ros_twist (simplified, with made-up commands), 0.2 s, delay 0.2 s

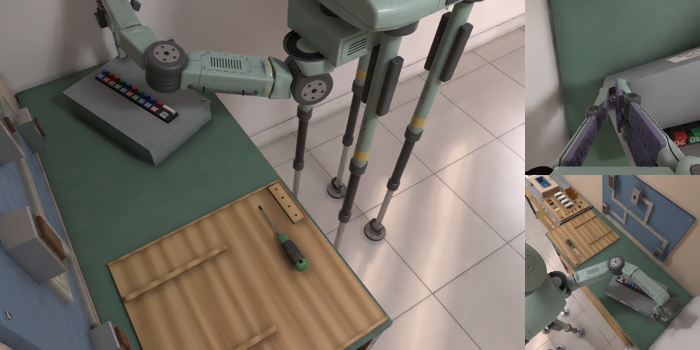R 561 -491 97, 0 0 -100, -1 100 0, 7. Base. Camera 792 680 923, -32 -51 -80, -84 54 -1

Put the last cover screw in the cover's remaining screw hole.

twist: {linear: {x: 0.009, y: 0.009, z: 0.000}, angular: {x: 0.03, y: -0.02, z: -2.05}}
gripper: {position: 0.000}
cmd_vel: {linear: {x: 0.000, y: 0.000}, angular: {z: 0.00}}
